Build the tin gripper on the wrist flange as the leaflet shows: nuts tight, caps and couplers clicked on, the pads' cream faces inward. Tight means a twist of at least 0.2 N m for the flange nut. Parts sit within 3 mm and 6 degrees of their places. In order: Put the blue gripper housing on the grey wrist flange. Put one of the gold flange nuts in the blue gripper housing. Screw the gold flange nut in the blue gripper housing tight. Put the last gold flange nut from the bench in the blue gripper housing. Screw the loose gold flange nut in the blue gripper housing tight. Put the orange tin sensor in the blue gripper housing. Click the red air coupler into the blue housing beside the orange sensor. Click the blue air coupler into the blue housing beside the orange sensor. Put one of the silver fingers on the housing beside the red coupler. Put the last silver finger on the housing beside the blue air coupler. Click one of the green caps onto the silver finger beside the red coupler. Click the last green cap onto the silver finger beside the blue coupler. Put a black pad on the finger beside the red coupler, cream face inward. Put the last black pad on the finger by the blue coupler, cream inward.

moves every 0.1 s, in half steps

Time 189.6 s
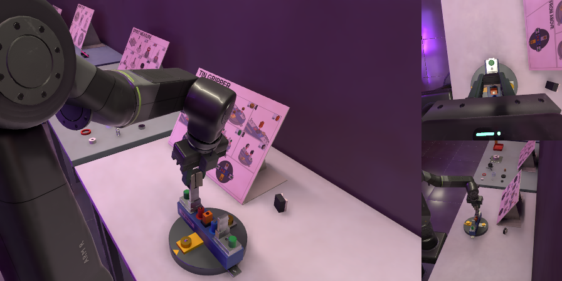C531 R495613395482594527582500557032e462515308

hold
hold
R498508498
R498516500
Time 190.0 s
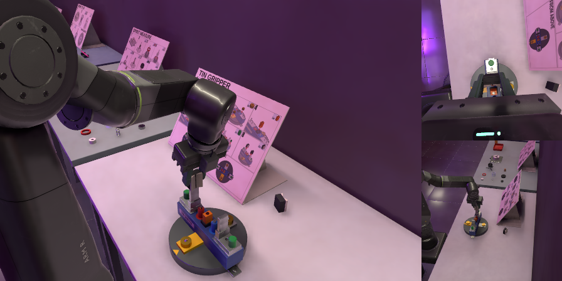C531 R495614395482594527582499557032e462515308

R500522500
R500522500
R500526500
R500524500500498500500
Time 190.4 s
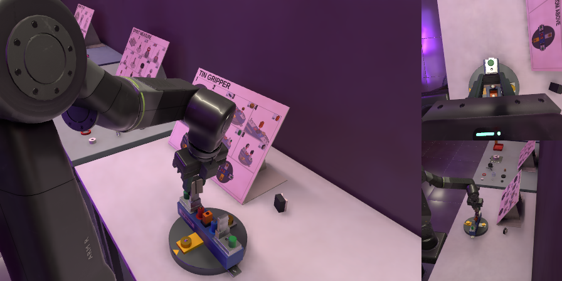C531 R495619395481594527582500557032e463516311

R500522500
R500522500
R500520500502500500500
R500518500
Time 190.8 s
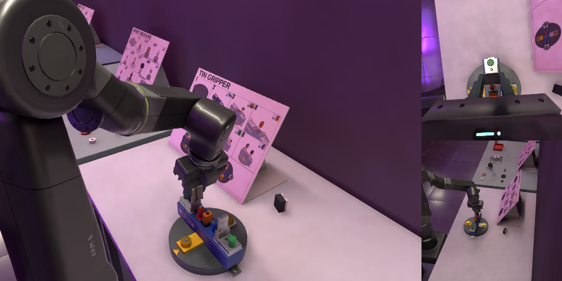C531 R495623395481594527581500558032e464516314

R500510500
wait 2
R498502500500500500514
R498502500500500500506
hold
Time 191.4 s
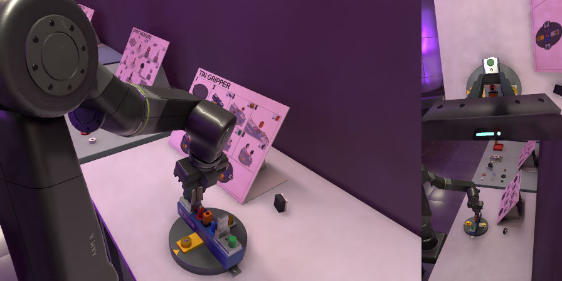C531 R495624395481594527581500558040e465516314

hold
hold
hold
hold
hold
